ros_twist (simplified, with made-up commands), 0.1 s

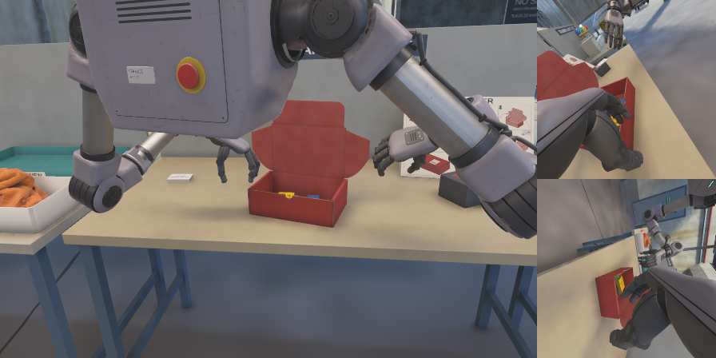R 414 -271 182, 60 28 -75, -40 92 2, 57, tips 15 11 125, 24 82 125, 5 82 125, -14 83 122, -36 84 109. L 319 131 143, -5 -2 -100, -46 89 1, 57, tips 15 -11 124, 24 -83 126, 5 -83 125, -14 -83 122, -36 -83 109. Base. Camera -526 -370 520, 84 40 -37, 42 -91 -4

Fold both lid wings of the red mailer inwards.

right_twist: {linear: {x: 0.000, y: 0.000, z: 0.000}, angular: {x: 0.00, y: 0.00, z: 0.00}}
right_gripper: {position: 0.057}
right_thumb: {thumb_x: 0.000, thumb_y: 0.000, thumb_z: 0.000}
right_index: {index_x: 0.000, index_y: 0.000, index_z: 0.000}
right_middle: {middle_x: 0.000, middle_y: 0.000, middle_z: 0.000}
right_ring: {ring_x: 0.000, ring_y: 0.000, ring_z: 0.000}
right_little: {little_x: 0.000, little_y: 0.000, little_z: 0.000}
left_twist: {linear: {x: 0.000, y: 0.000, z: 0.000}, angular: {x: 0.00, y: 0.00, z: 0.00}}
left_gripper: {position: 0.057}
left_thumb: {thumb_x: 0.000, thumb_y: 0.000, thumb_z: 0.000}
left_index: {index_x: 0.000, index_y: 0.000, index_z: 0.000}
left_middle: {middle_x: 0.000, middle_y: 0.000, middle_z: 0.000}
left_ring: {ring_x: 0.000, ring_y: 0.000, ring_z: 0.000}
left_little: {little_x: 0.000, little_y: 0.000, little_z: 0.000}
cmd_vel: {linear: {x: -0.040, y: -0.003}, angular: {z: 0.09}}
